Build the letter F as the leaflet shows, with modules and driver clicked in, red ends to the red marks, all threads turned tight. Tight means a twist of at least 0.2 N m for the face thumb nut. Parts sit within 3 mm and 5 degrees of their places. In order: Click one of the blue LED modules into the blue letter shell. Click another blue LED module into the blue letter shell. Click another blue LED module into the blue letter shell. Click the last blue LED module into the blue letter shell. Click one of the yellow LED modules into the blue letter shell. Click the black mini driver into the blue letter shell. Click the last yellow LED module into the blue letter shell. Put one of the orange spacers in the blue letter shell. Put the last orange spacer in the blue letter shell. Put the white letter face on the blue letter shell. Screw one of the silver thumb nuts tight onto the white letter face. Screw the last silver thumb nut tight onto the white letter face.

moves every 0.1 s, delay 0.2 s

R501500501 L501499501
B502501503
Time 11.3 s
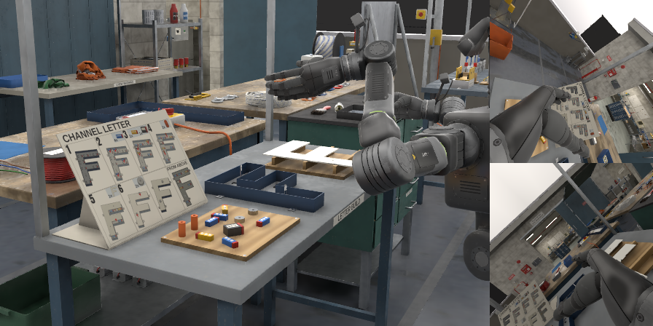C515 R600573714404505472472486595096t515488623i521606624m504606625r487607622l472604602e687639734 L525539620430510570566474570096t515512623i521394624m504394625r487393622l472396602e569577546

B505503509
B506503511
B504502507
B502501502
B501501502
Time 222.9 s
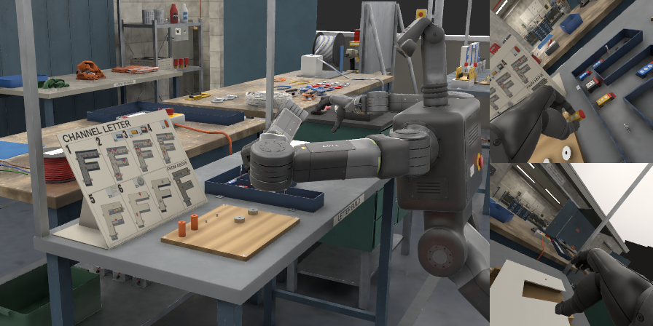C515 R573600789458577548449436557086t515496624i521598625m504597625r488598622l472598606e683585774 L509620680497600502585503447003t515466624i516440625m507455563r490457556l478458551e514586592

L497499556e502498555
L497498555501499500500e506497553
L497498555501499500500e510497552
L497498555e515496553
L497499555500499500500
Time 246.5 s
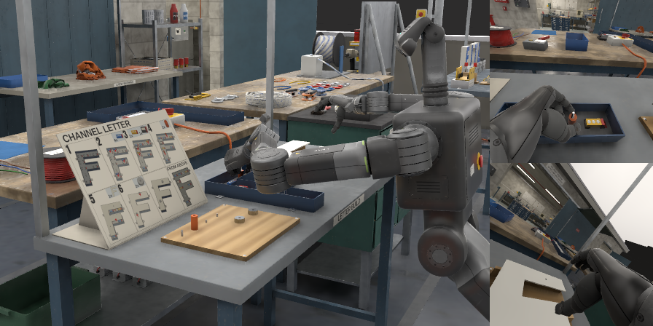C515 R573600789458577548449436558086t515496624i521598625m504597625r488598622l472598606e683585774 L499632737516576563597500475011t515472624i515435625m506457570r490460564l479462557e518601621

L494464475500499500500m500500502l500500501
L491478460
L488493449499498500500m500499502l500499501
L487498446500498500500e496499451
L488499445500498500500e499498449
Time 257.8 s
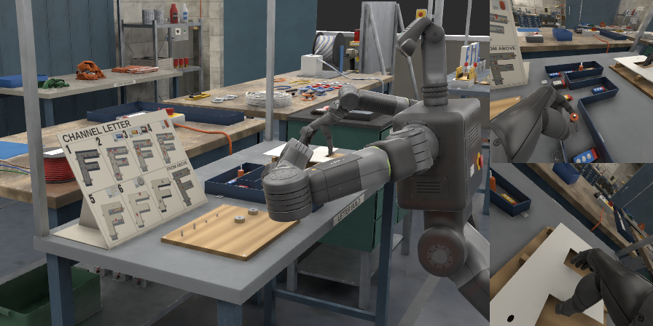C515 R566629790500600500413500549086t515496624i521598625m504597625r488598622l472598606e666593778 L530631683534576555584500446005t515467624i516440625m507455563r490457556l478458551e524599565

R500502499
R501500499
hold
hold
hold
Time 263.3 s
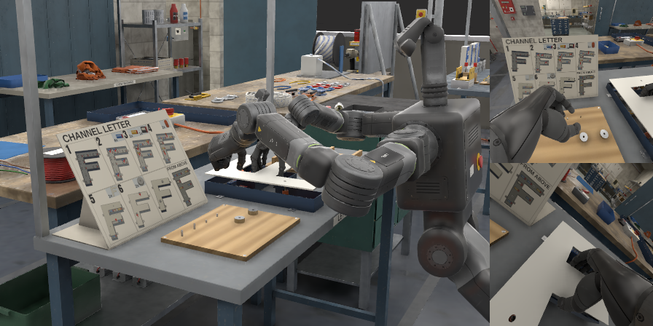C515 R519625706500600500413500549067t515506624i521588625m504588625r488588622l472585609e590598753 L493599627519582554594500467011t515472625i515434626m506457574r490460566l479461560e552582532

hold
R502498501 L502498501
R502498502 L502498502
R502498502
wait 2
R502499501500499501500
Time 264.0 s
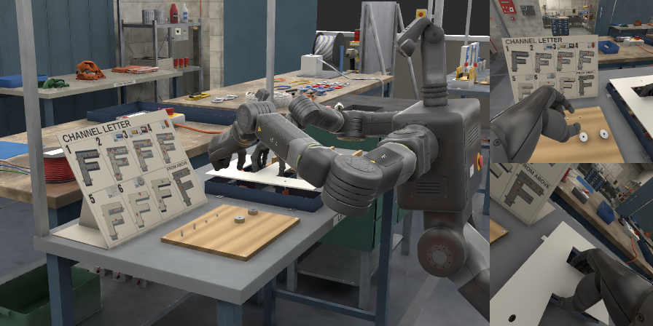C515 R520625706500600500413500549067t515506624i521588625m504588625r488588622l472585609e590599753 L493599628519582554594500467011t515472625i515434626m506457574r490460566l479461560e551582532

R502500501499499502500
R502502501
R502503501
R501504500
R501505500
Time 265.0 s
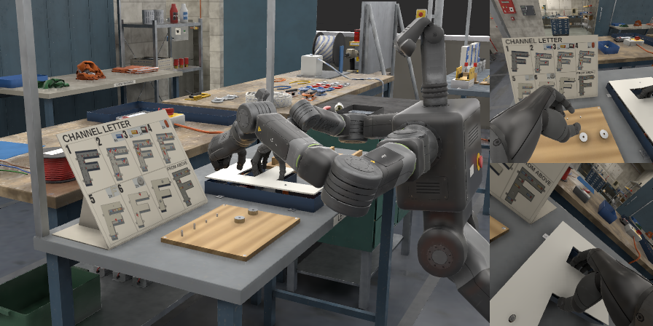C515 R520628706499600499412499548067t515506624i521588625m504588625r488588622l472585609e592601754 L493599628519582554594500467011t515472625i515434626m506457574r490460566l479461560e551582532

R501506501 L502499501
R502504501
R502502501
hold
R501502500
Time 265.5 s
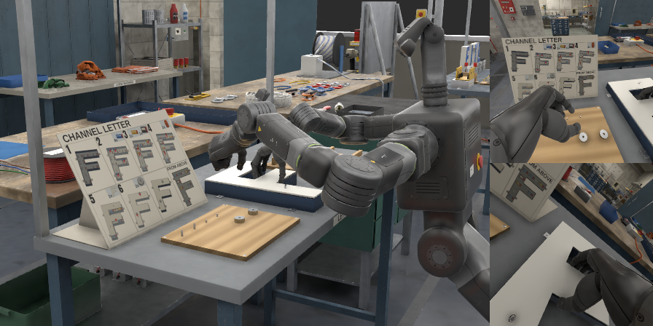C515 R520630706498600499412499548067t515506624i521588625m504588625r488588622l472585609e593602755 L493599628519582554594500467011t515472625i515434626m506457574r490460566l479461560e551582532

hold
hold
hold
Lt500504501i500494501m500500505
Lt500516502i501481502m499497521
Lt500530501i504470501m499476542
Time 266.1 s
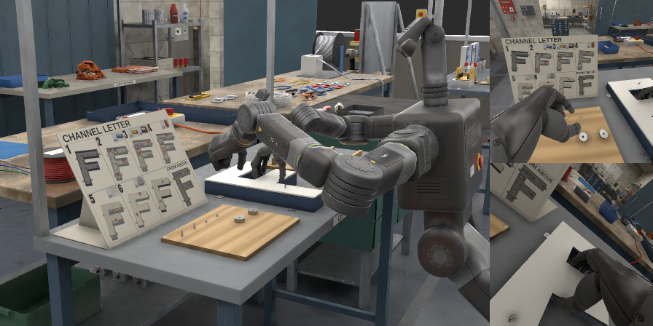C515 R520631706498600499412498548067t515506624i521588625m504588625r488588622l472585609e593602754 L493599628519582554594500467013t515473625i515433626m506457575r490460566l479461560e551582532

Lt500533498i508469498m500445543
Lt500524496i506480496m501448526
Li504491497m501463506
Lm501484500
hold
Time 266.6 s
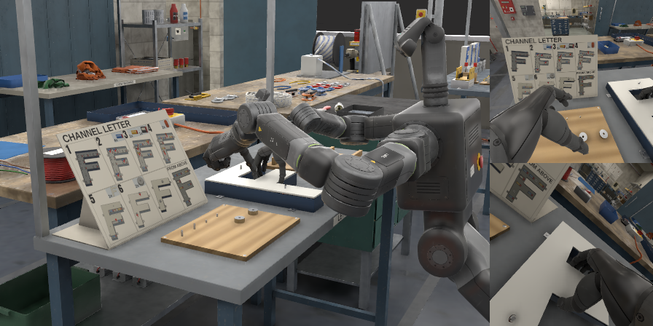C515 R520631706498600499412498548067t515506624i521588625m504588625r488588622l472585609e593602754 L493599628519582554594500467096t515511623i523398625m506401626r490460566l479461560e551582532

hold
R501498501
hold
R501499500i499489500m501494499
hold
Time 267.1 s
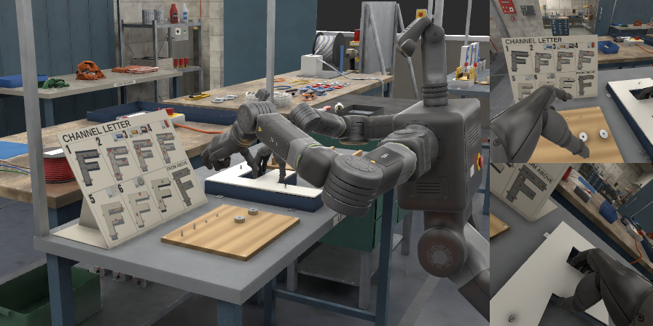C515 R520630706498600499412499548067t515506624i521588625m504588625r488588622l472585609e593602754 L493599628519582554594500467096t515512623i523398626m506394626r490460566l479461560e551583532

hold
R501498500
hold
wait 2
R502499501t500512500i500493500m500496500 Lt500496501i500501500m500504500
Rt500503500i500498500m500499500r500499500 Lt500491502i500507500m500509500
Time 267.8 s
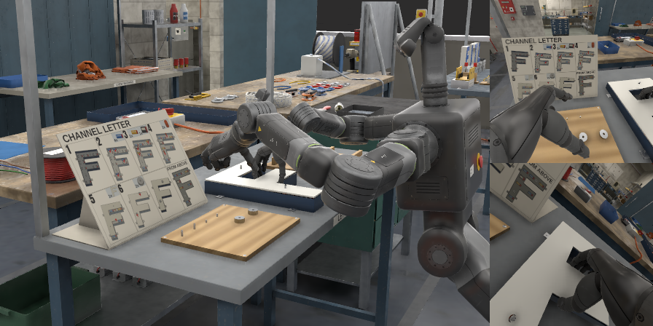C515 R520630706498600499412499548067t515506624i520588625m505588625r488588622l472585609e592602754 L493599628519582554594500467096t515512623i523398626m506394626r490460566l479461560e551582532

Rt500499500i500501500m500501500r500501500l500501500 Lt500486501i500508499m500511500
R501499500t500499500i500502500m500502500r500502500l500502500 Lt500487501i500506499m500511500
Rt500499500i500502500m500502500r500503500l500503500 Lt500490500i501508499m500511500
Rt500498500i500502500m500503500r500503500 Lt500490500i501511500m500512500
Rt500493500i500506500m500506500r500507500l501505499 Lt500490500i500511500m500512500
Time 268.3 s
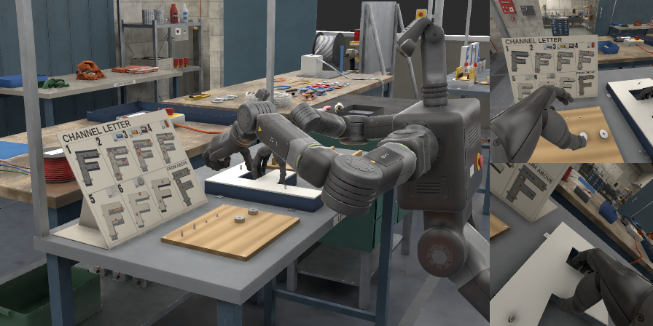C515 R520630706498600499412499548072t515504624i521590625m504590625r487590622l472587609e593602754 L493599628519582554594500467071t515496625i524410626m506409626r490460566l479461560e551582532

Rt500493500i500507500m500506500l501508497 Lt500491500i500512500m500512500
Lt500491500i500505500m500505500
Rr500502500l500504499 Lt500498500i500505500m500505500
Rr500501500 Lt500497500
Rl500501500 Lt500499499m500502499
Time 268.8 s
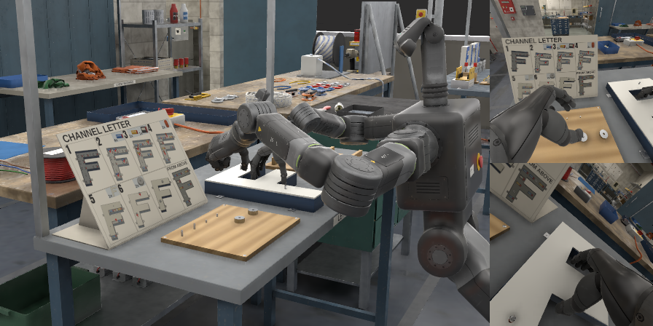C515 R520630706498600499412499548086t515496624i521598625m504597625r487597622l473596606e593602754 L493599628519582554594500467044t515483625i524424626m506423626r490460566l479461560e551582532

Rl500501499 Lt500492499i500504500m500504499r500500499l500500499
Lt500499500i500501500m500501500r500500501l500501500
Lt500499500
R501497501 Lt500502500
R502492501 Li500499500
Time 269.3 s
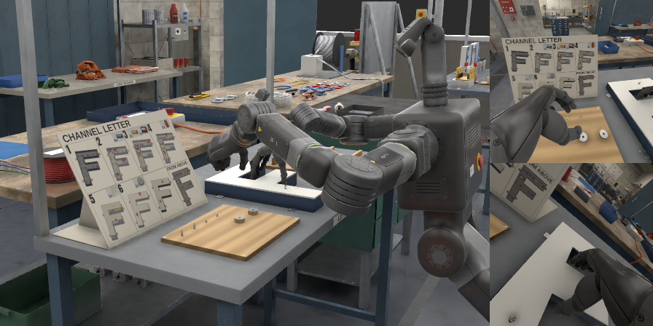C515 R520630706498600499412499548086t515496624i521598625m504597625r487598622l473595607e593602754 L493599628519582554594500467037t515479624i524428626m506427625r490460566l479461560e551582532

R502483502 Lr500500499l500499500
R505474504501501501500
R510464511502502502500
R516459521503503504500
R523463530504503505500e519477522
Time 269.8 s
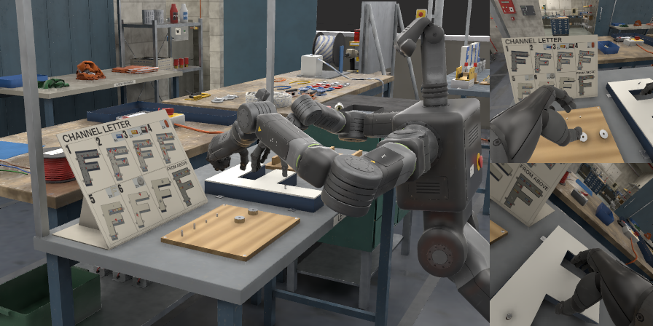C515 R521620709496600500413497549086t515496624i521598625m504597625r487598622l473594607e592598756 L493599628519582554594500467038t515480624i524427626m506427625r490460566l478461560e551582532

R527470536506504506500e529473528
R529475539506505507500e534478528
R530477540506505508500e536486524
R530478539506505507500e537493523
R529476540507505507500e538492520
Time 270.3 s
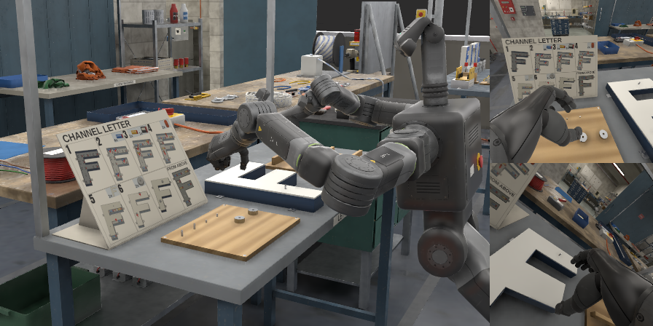C515 R534605727485598510418482554086t515496624i521598625m504597625r487598622l473594607e607587769 L493599628519582554594500467038t515480624i524427626m506427625r490460566l478461560e551582532

R529477540507505507500e540492518
R529477540506505507500
R530478539506505507500
R530477540506505508500 L502498501499499500500
R529478540507505507500 L504498504494496502500
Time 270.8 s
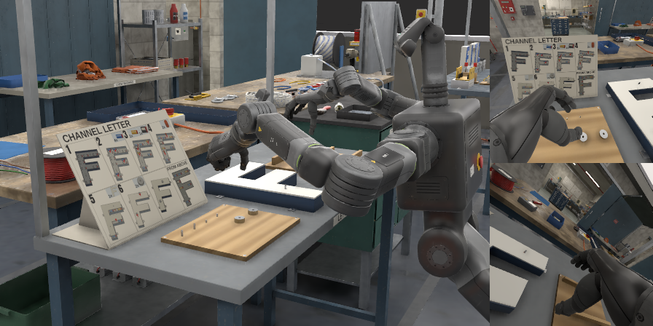C515 R548593748474594523427465558086t515496624i521598625m504597625r487598622l473594607e629584778 L493599628519582554594500467038t515480624i524427626m506427625r490460566l478461560e551583532

R529478539506505507500 L506498507489492503500
R529478539506505507500e550496503 L507498511483488504500
R529478540506505508500e550497499 L507498513479485504500
R528478541506505508500e550501497 L507497514478484504500
R528479540506505507500e546501494 L506497513478484503500
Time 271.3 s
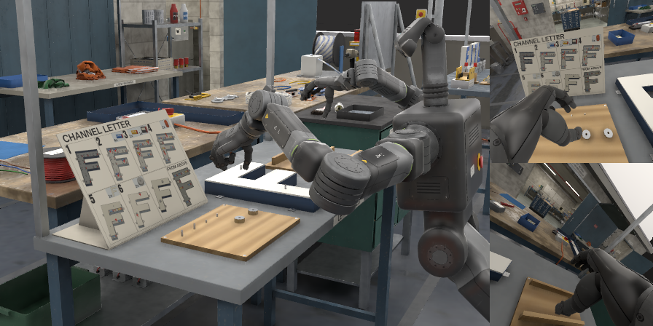C515 R562582769464586536438449559086t515496624i521598625m504597625r487598622l473594607e654583780 L495599631508593537598499482038t515480624i524427626m506427625r490460566l478461560e542583539

R526481535506505506500e541497492 L506498512479485502500
R523482531505505506500 L505498511481487501500
R517485524504503505500 L504498508485490500500e479484535
R512490516503502504500 L503499505490493499500e488485523
R506494507502501502500 L502499502495497499500e495490512
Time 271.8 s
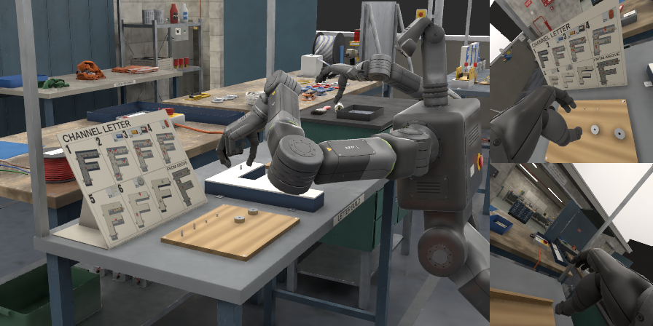C515 R574572787459578547448437558086t515496624i521598625m504597625r487598622l473594607e674582777 L497598636499600505600501507038t515480624i524427626m506427625r490460566l478461560e524578561

hold
hold
L500500499500500500500
hold
hold
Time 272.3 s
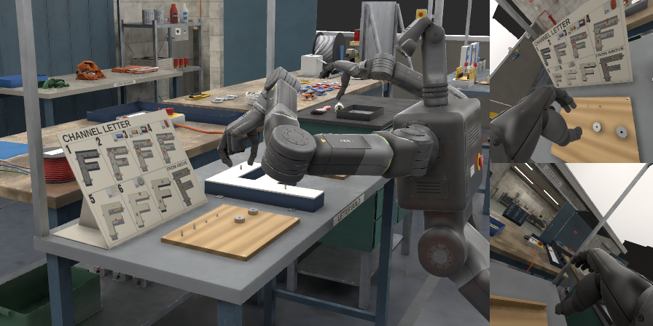C515 R575571789458576549450436558086t515496624i521598625m504597625r487598622l473594607e677582776 L498598636500600500600500510038t515480624i524427626m506427625r490460566l478461560e523576563

hold
R500500498 L500500498
hold
hold
R500499499
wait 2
R500502499e498505501 L500503500e498508502
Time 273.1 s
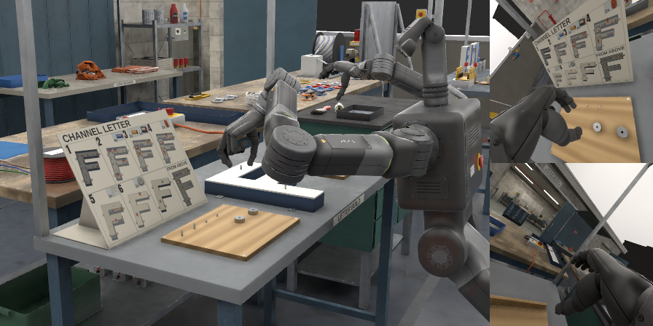C515 R575571789458576549450436558086t515496624i521598625m504597625r487598622l473594607e677582776 L498598636500600500600500510038t515480624i524427626m506427625r490460566l478461560e523576563

R499509500e496513502 L499510500e494521506
R498519500500500499500e494523503 L499519500e491533508
R498525501e493531504 L498525500499500499500e491535506
R498529500e496531503 L499529500e493528501
R499529500e498528502 L500529500e495523498
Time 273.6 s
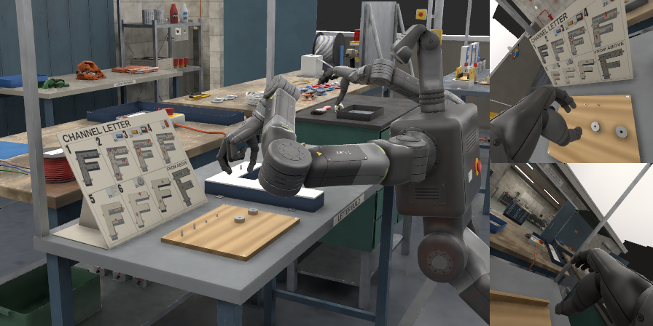C515 R575577789458577549450436558086t515496624i521598625m504597625r487598622l473594607e675587777 L497604636500600500600500510038t515480624i524427626m506427625r490460566l478461560e521583565

R501524499500500500500e498525502 L501525500e495520498
R501521499e498524502 L500521499e495518499
R501521499e497524502 L500521499e495519499
R501518499e497523502 L501519499e495518499
R502517499e498521502 L501517499e495516499
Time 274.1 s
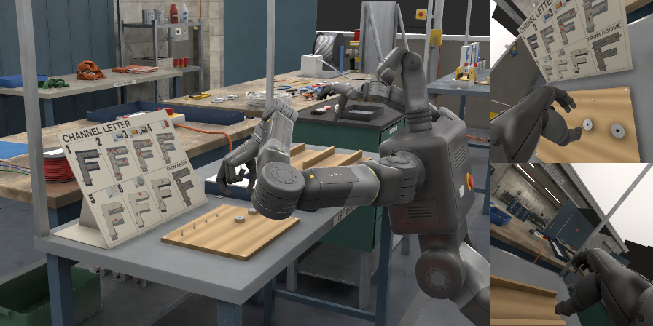C515 R574592789459577548449436558086t515496624i521598625m504597625r487598622l473594607e674604778 L497620636501600499600499510038t515480624i524427626m506427625r490460566l478461560e518598564

R502516499e499521502 L502516499e495516499
R503514498e496523503 L502514498e495516499
R503508498e492523505 L502508498501500501500e496513500
R503500497501500501500e494514503 L502500498
R502496498e498504501
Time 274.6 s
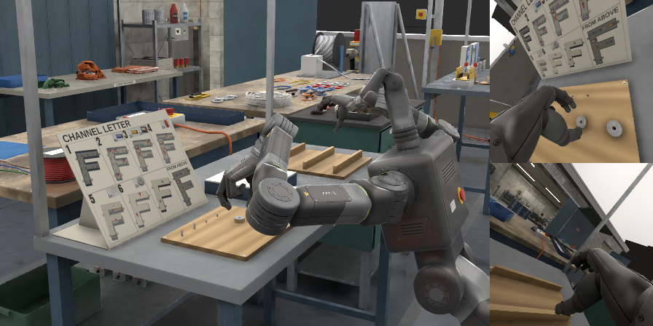C515 R575601789459577548449436558086t515496624i521598625m504597625r487598622l473594607e672616780 L497628636500600500600500510038t515480624i524427626m506427625r490460566l478461560e515606564

Re500499500
hold
R500501500 L500502500
hold
L501505500e502497499
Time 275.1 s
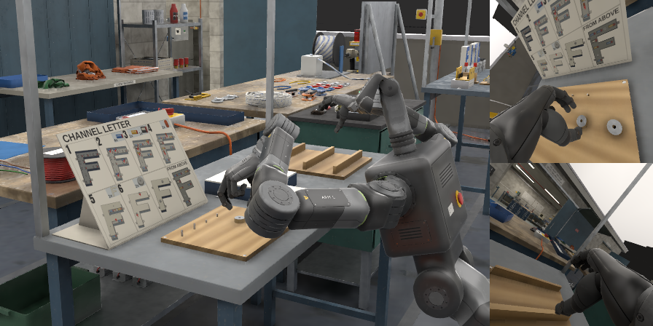C515 R575600789458576549450435558086t515496624i521598625m504597625r487598622l473594607e672616780 L497627636500600500600500510038t515480624i524427626m506427625r490460566l478461560e515606564

L501512499e504498495
L501516499e505498493
L501517499e505497494
L501514499
L501511499
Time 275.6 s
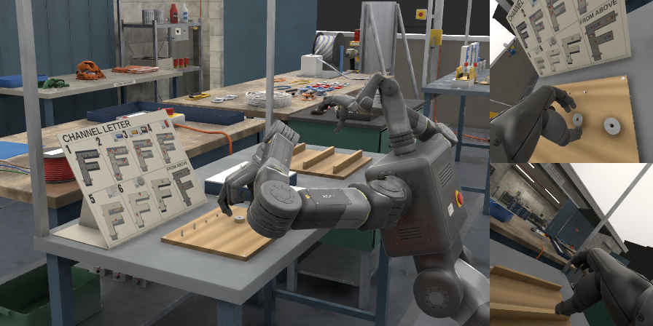C515 R575600789458576549450435558086t515496624i521598625m504597625r487598622l473594607e672616780 L498633636500600500600500510038t515480624i524427626m506427625r490460566l478461560e517605562

L500506499
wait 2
Lt500499500i500502500m500501500
Lt500495500i500506500m500505500
hold
Lt500495500i500506500m500505500
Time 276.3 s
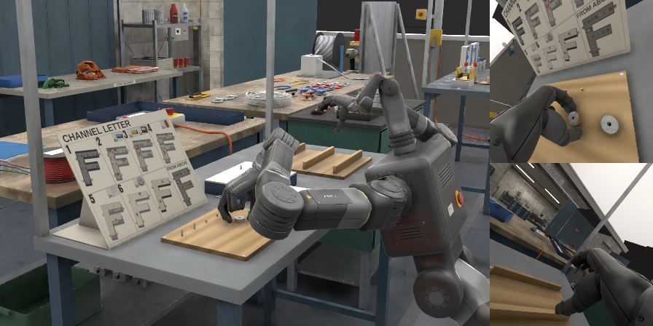C515 R575600789458576549450435558086t515496624i521598625m504597625r487598622l473594607e672616780 L497636636500600501600500510038t515480624i524428626m506428625r490460566l478461560e517606561

Lt500495500i500506500m500505500
Lt500495500i500506500m500505500
Lt500494500i500506500m500505500
Lt500494500i500506500m500505500
Lt500498500i500507500m500505500
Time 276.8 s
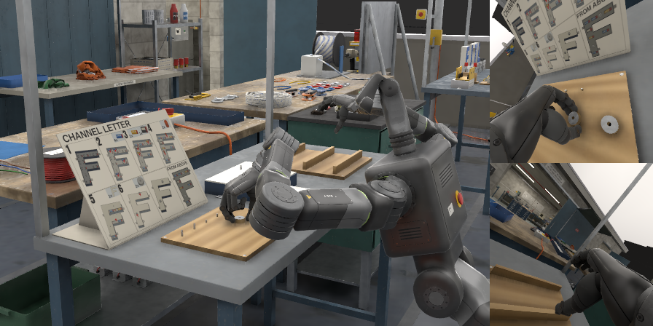C515 R575600789458576549450436558086t515496624i521598625m504597625r487598622l473594607e672617780 L498636636500600501600500510024t515476625i524437626m506436625r490460566l478461560e517606561

Lt501494499i499503499m500501499
Lt501489497i499503498m500502498r500500498l501500498
Lt501484496i499504498m500503498r500500497
Li499505498m500504498r500500497l501500497
Lt501487497i499506498m500505498r500500497
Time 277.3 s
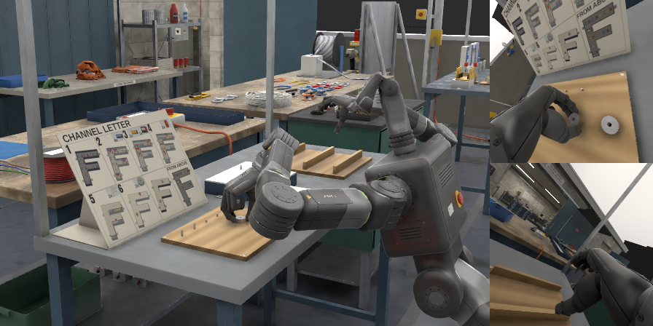C515 R575600789458576549450436558086t515496624i521598625m504597625r487598622l473594607e672617780 L498636636500600501600500510020t515474625i524440626m506439625r490460565l479461558e517606561

Lr500500497l501500498
L501498499r500500497l501500498
L501494499
L500486499r500499497l500500498
L501477499e500487504
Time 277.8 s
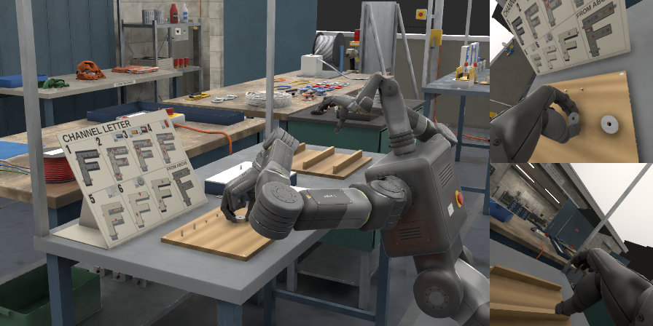C515 R575600789458576549450436558086t515496624i521598625m504597625r487598622l473594607e672617780 L498635636500600500600500510019t515474625i524440626m506439625r490460560l479461555e517606561

L505468505500496500500r500499498l500499498e499474512
L510463513500491500500e497460523
Re497503501 L517471525499484500500r500499498e495450538
L525485536499476499500l500499499e498441553
L530496542500471500500e502442564
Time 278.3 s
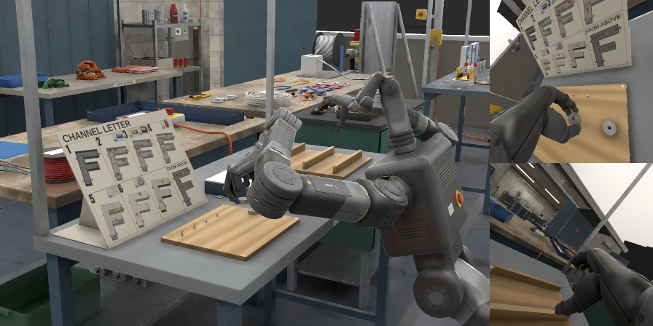C515 R575600789458576549450435558086t515496624i521598625m504597625r487598622l473594607e672616780 L501621641500600500598500522019t515474625i524440626m506439625r490459557l479460552e516590570

L531498543500470501500r499498499l500499499e508449568
L531499542500470500500e513457569
L531499542500470500500e523459568
L531499542501471500500e533461565
L531500541501471500500e533473562
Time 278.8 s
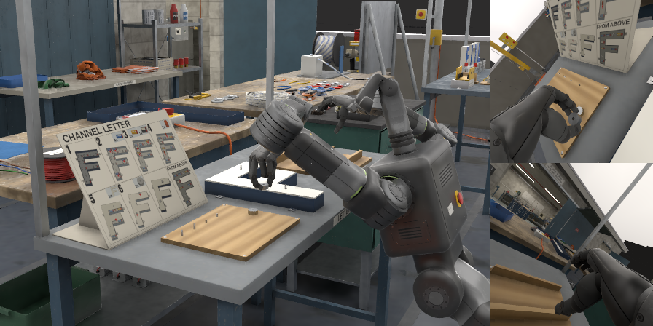C515 R575600789458576549450435558086t515496624i521598625m504597625r487598622l473594607e672616780 L517620664500600499573501568019t515474625i524440626m506439625r490457556l478458551e522564605

L528500539501472500500e525488557
L524503534500476500500e516499549
L517506524500483499500e509504534
L510509512501491499500
L505508503501496499500
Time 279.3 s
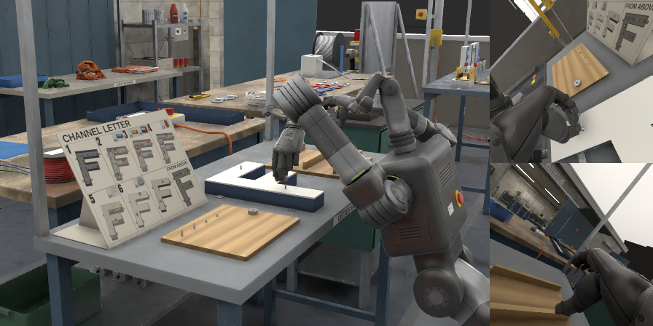C515 R575600789458576549450436558086t515496624i521598625m504597625r487598622l473594607e671617780 L530621683500600499536501593019t515474625i524440626m506439625r490457556l478458551e534557631

hold
hold
hold
hold
hold
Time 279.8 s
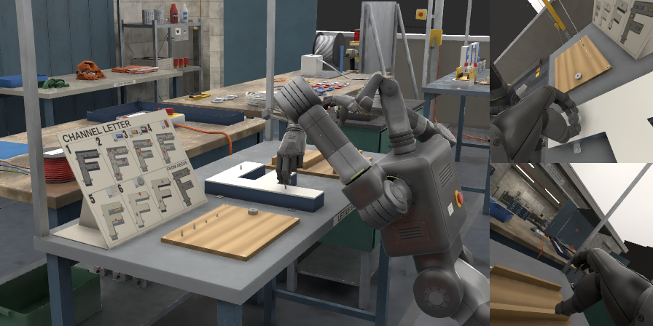C515 R575600789458576549450436558086t515496624i521598625m504597625r487598622l473594607e671617780 L531624684500600500533500594019t515474625i524440626m506439625r490457556l478458551e534558633

hold
L500498498
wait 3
L499501498t502485496i498508497m499506497
L499503497t503480494i498510496m499508496
L499504497t503479493m500509496
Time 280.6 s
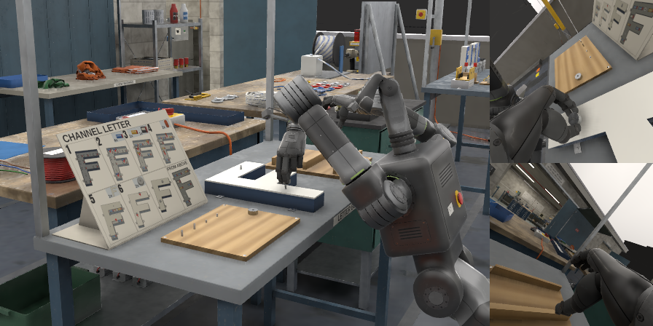C515 R575600789458576549450436558086t515496624i521598625m504597625r487598622l473594607e671617780 L531624684501600500533500594019t515473624i524440626m506439625r490457556l478458551e534558633

L500503498t503478494i498511497m500509497
L500503498t502479494i498511496
L500504498
hold
hold
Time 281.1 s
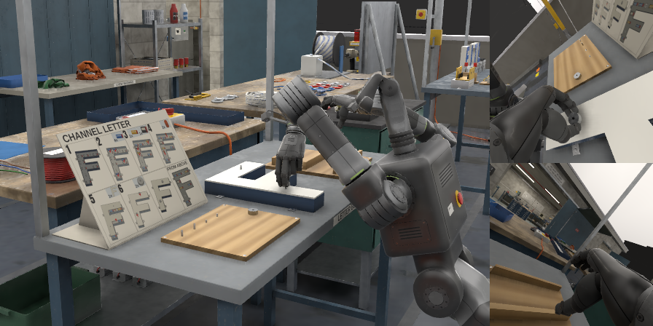C515 R575600789458576549450436558086t515496624i521598625m504597625r487598622l473594607e671617780 L530626683501600500533500594018t515473624i525440626m506439625r490457556l478458551e533559633

hold
L501501500
L502503500t502480494i497510497m500508497
L502504500t502481495
L501503500500502500500t502482495
